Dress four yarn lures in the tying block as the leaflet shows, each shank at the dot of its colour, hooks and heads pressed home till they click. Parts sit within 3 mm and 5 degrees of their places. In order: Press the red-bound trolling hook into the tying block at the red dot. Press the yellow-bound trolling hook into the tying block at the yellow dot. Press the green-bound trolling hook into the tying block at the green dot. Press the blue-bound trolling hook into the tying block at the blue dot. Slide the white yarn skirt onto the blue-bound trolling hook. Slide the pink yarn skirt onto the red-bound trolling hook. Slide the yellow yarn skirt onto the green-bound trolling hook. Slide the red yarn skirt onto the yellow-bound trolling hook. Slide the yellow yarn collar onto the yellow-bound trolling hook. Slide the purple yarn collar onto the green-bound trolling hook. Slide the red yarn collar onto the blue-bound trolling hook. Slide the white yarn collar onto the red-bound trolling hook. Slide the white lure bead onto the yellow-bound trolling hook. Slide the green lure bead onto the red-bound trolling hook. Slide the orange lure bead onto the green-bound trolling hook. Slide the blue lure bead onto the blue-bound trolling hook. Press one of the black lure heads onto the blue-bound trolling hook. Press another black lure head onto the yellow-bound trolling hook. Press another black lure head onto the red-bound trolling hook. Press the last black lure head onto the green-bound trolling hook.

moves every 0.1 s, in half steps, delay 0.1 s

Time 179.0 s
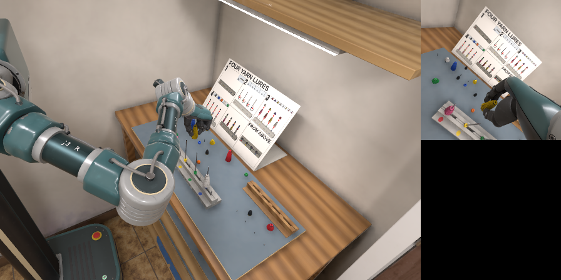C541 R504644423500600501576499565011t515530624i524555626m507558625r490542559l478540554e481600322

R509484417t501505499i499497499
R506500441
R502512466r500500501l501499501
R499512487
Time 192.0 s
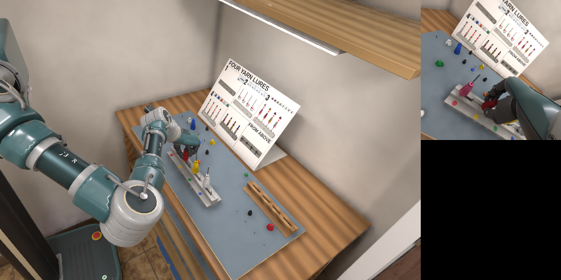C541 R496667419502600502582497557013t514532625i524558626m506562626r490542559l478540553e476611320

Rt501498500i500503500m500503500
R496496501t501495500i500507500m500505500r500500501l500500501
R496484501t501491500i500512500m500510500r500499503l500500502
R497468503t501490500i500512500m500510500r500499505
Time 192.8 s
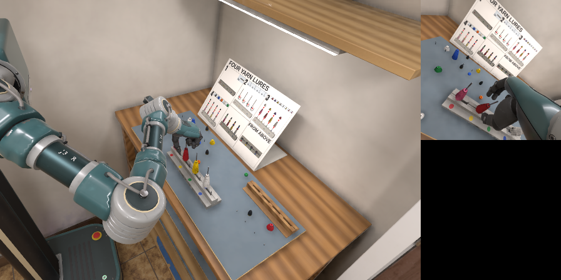C541 R496656419502600502582497557039t515520624i524574626m506574625r490540565l478540556e478607320

R509430519l501500502
R522464534499498501500l501499502
R535504552499496501500l501499502
R543532563500496500500
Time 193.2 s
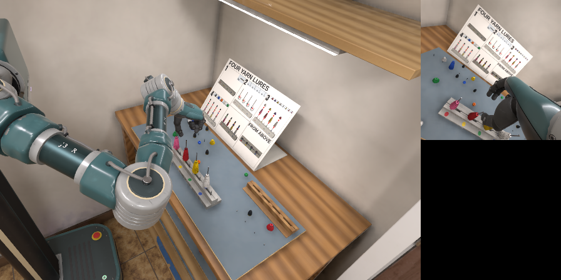C541 R498642423502600502582498557039t515520624i524574625m506574625r490540566l479540558e482601324

R547550571500496500500
R548554572500494500500
R548556572500494500500e504520571
R548558572500496500500e503516575
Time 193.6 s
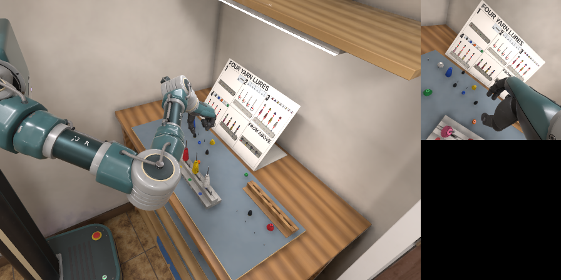C541 R509650437500600501580499560039t515520624i524574625m506574625r490540566l479539560e484605337

R548560572500496500500
R546564566500496500500
R535570552
R522570534
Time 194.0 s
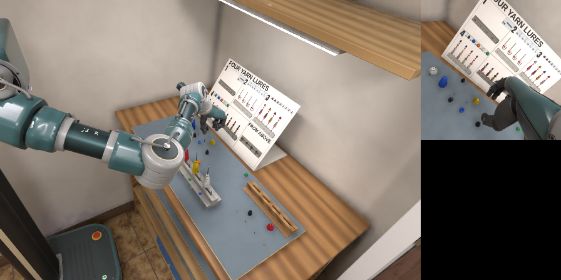C541 R519663452499600500578501563039t515520624i524574625m506574625r490540566l479539560e484609353

R510558518
R504542507
R499522501
hold
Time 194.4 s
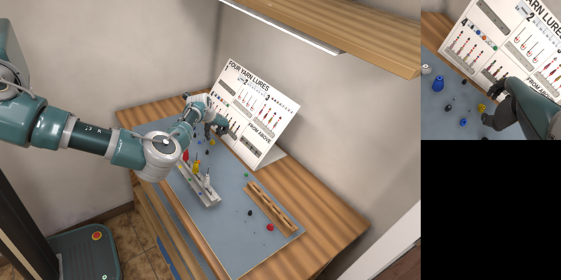C541 R522675457499600500577501563039t515520624i524574625m506574625r490540566l479539560e481614360

hold
hold
R497510500t500504500i500496500m501495500
R496522501499498499500
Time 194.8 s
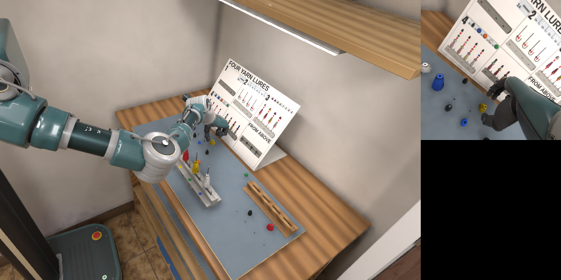C541 R522676457500600500578500563039t515520624i524574625m506574625r490540566l479539560e481614360

R496524501t500504500i500496500m500495500
R496518501t500504500i500496500m500495500
R497514500i500496500m500495500
R497510500t500503500i500496500m500495500
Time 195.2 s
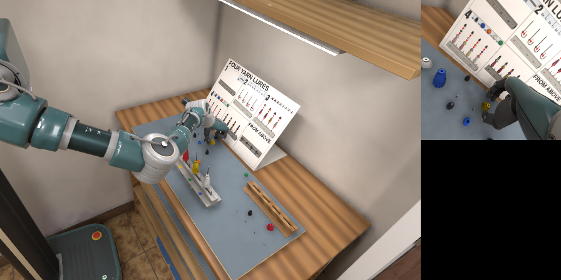C541 R522680457500600500577500564029t515524624i524569625m506567625r490540566l479539560e480616361

Rt500503500i500496500m500495500
Rt500504500i500496500m500495500
R497500503i500496500m500494500
Rt499504500i500496500m500494500
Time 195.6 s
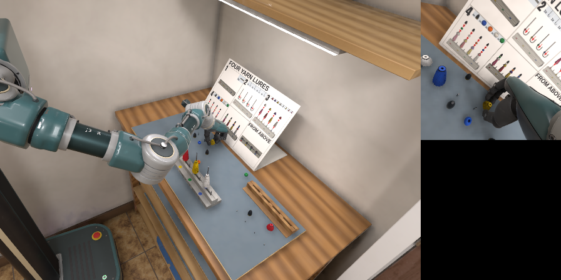C541 R522682457500600500577500564019t516528624i524563625m506561626r490540566l479539560e479617361

Rt499504500i500496500m500494499
Rt500499500i500496500m500500499
Ri500496500
Rt500503499i499500500m500498499
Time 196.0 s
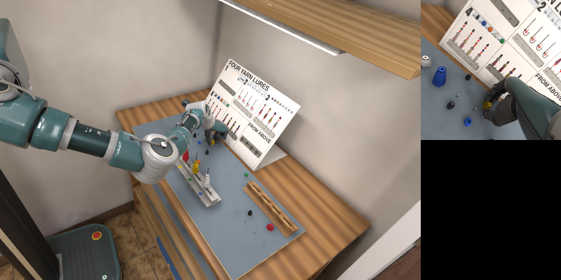C541 R522682457500600500577500564014t515529625i524559625m507558626r490540566l479539560e479617362

Rt500508498i499499499m500495499r500500499l500500499
Rr500500497l500500497
hold
Ri500498499r500500497l500500497
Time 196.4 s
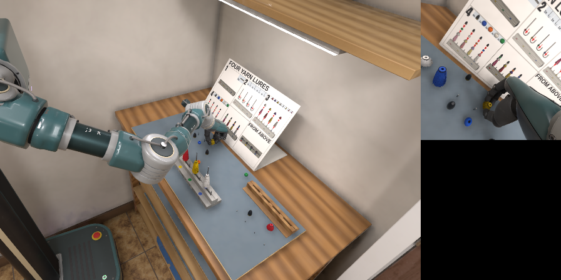C541 R522682457500600500577500564013t515530624i524559625m507557626r490540565l479539558e479617362

Rt500507499m499495498r500500497l501501498
Rt501508499i499497500l501501498
Rr500500497l500501498
R496498498l500500498
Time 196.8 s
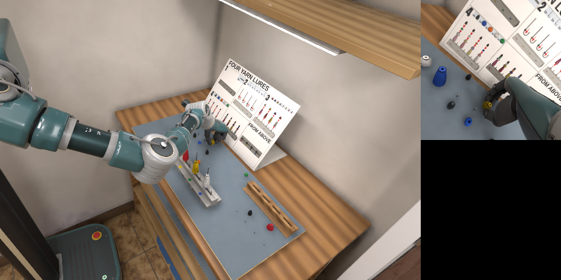C541 R522682457500600500577500564013t515530624i524559625m506557626r491540561l479540555e479617362

R495486494t500505499i500499499m500496498r499501498l500500499e506490492
R489470488i500498499r499501500e510484481
R480450475l500500501e514480461
R470436460e513478443
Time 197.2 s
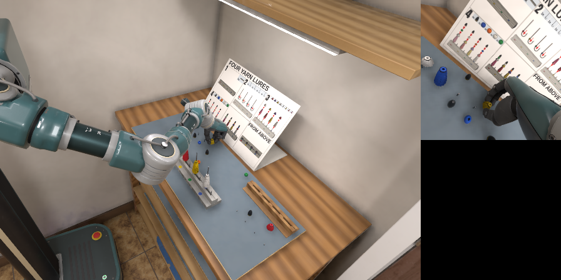C541 R521679456500600500577500564013t515531625i524559625m506557626r490541559l479540553e480615359

R462430445e513474430
R455426438500500500500
R451428433
R450428432
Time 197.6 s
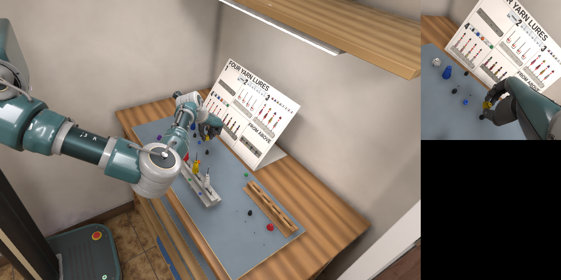C541 R514665445501600500577499564013t515531625i524559625m506557626r490541560l478540554e483610345

R449430430
R449432430
R451438433e493464432
R455450438
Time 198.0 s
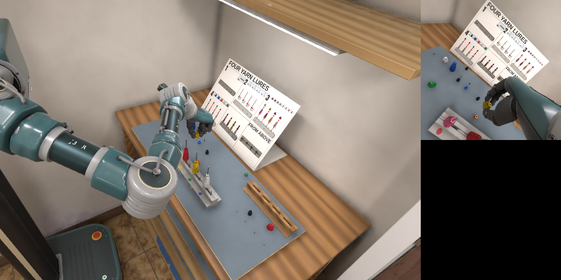C541 R504651430501600501577499564013t515531625i524559625m506557626r490541560l478540554e482605329

R464476454
R476498470
R487506488
R495502497
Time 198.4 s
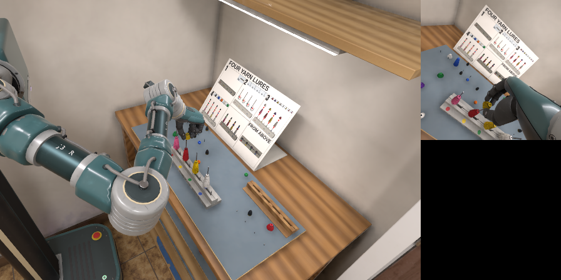C541 R497645420501600501577499564013t515531625i524559625m506557626r490541560l478540554e480601320

hold
hold
Rt499505498r500500501
R499502501496500498500
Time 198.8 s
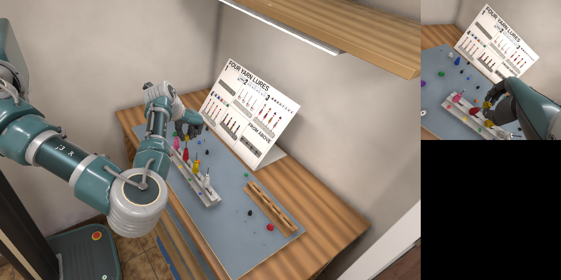C541 R497646419500600500577500564013t515531625i524559625m506557626r490541560l478540554e480601319

R499506501
R499510501
R497510500499500499500
R497510500
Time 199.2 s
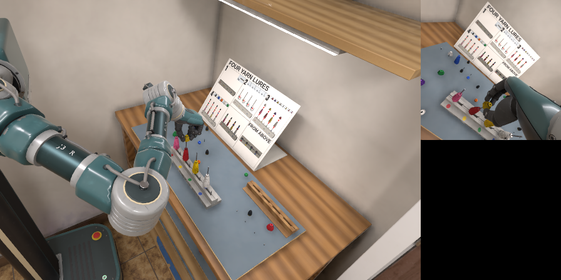C541 R497647419501600499577500564013t515530624i524559625m506557626r490541561l478540554e480601320

R496508501
hold
hold
hold
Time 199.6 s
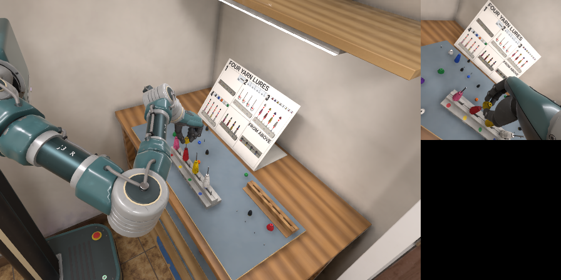C541 R497648419501600498577500564013t515530624i524559625m506557626r490541561l478540554e480602320

R497510500
R497522500
R499530501
R499530501
R497526500
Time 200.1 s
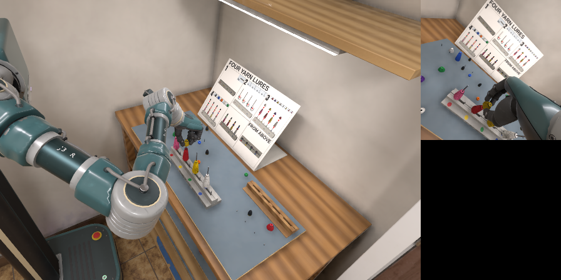C541 R497652419501600498577500564013t515530624i524559625m506557626r490541561l478540554e479604320

R497520500
hold
hold
hold
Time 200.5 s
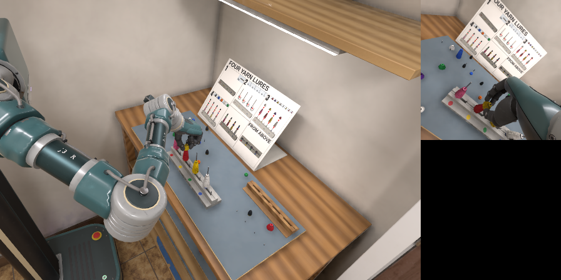C541 R497656419501600498577500564013t515530624i524559625m506557625r490541561l478540554e478606320

Rt500504500i500499500
Rt500502500m500498500
R499498501t500500499i500501500m500501500
Rt500499500
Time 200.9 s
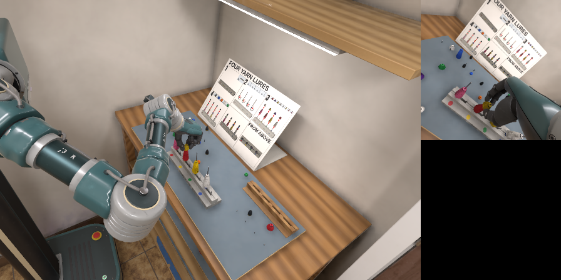C541 R497656419501600498577500564013t515530625i524559625m506557626r490541561l478540554e478606320

Rt500498500i500502500m500502500
R496500501t500498500i500503500m500503500
Rt500496500i500506500m500505500
R496496501t500491500i500511500m500513500r500500502l500500502
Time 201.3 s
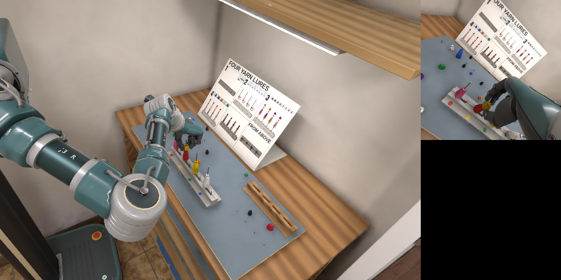C541 R497656419501600498577500564017t515528624i524561625m506559626r490541561l478540554e478606320

R497482503i500511500m500513500l501498503
R493464507t500496500i500507500r500500502
R482444522r500500502l501499502e516478521
R467434541r500500502l500500502e523478541
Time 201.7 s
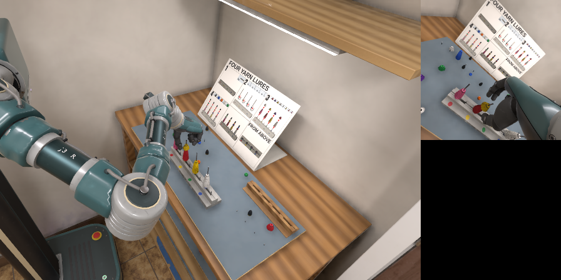C541 R497653419501600498577500564038t515520624i524573625m506573626r490541563l479539557e479605320

R448452565500494500500r500500502e523494565
R436478581501490501500e519508582
R430504589501488501500r500499501e513518590
R430518589501488501500e506524588
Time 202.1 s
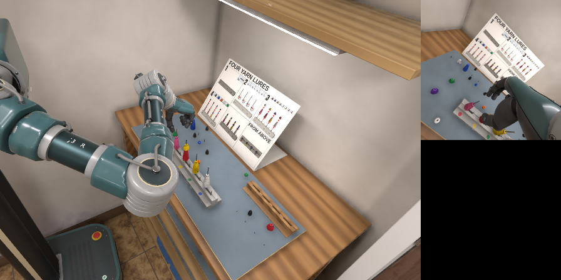C541 R487644431501600499575500567038t515520624i524573625m506574626r490541565l479539559e484603333

R431536585503486500500e497532583
R437550580503486500500
R447570566501490501500
R457586551501492501500
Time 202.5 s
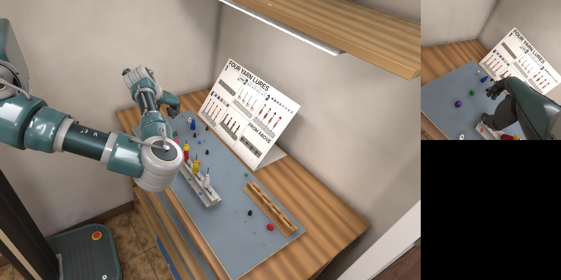C541 R473650450500600500568500573038t515520624i524573625m506574626r490540566l479539559e484609352

R473596532
R483592517e478540511
R493572507
R497548503
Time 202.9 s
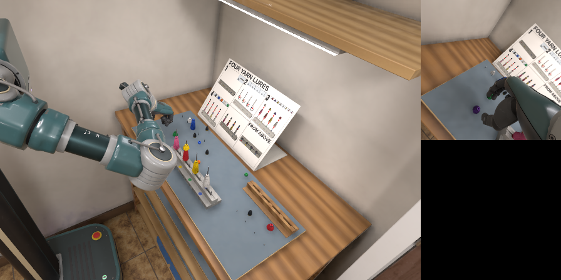C541 R467669457500600500565500576038t515520624i524573625m506574626r490540566l479539559e479619358

R499524501
R497508500
hold
hold
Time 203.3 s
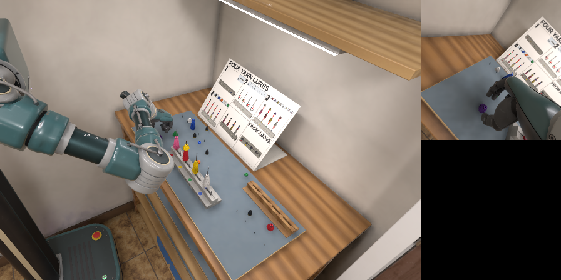C541 R467676458500600501565500576038t515520624i524573625m506574626r490540566l479539559e477622358

R499510499t500503500i500497500m500496500
R499520499t500505500i500495500m500494500
R497522500t500505500i500495500m500494500
R497518500t500505500i500495500m500494500
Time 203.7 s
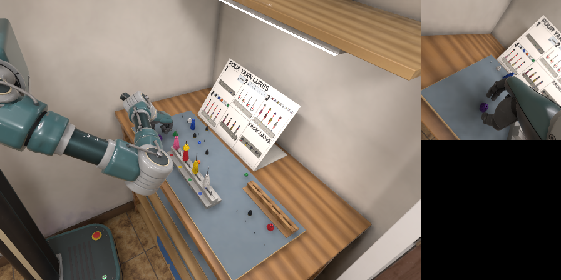C541 R467678458500600501565500576033t515523624i524570625m506570626r490540566l479539559e476623358

R497514500t500504500i500495500m500494500
R497512500499500499500t500504500i500495500m500494500
Rt500504500i500495500m500494500
Rt500504500i500495500m500494500
